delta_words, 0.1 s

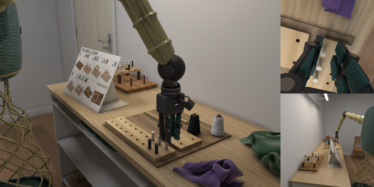R 95 427 812, 0 100 0, -83 0 -56, 26. Base. Camera 521, 0 33 95, 100 1 0

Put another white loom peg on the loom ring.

R right 1 down 6 B500500500
